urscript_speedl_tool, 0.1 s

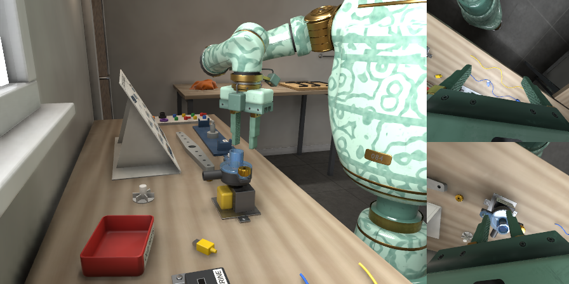R 72 217 699, 0 100 0, 78 0 -63, 36. L 379 80 375, 1 100 1, 60 0 -80, 110. Base. Camera 366, 0 30 95, 100 0 0

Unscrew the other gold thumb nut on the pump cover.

speedl(in_tool([-0.110, 0.133, -0.068, 0.03, 0.00, 1.95]), a=5) # right
rq_move(172) # right
speedl(in_tool([0.000, 0.000, 0.000, 0.00, 0.00, 0.00]), a=5) # left
rq_move(0) # left
set_base([0.000, 0.000, 0.00])
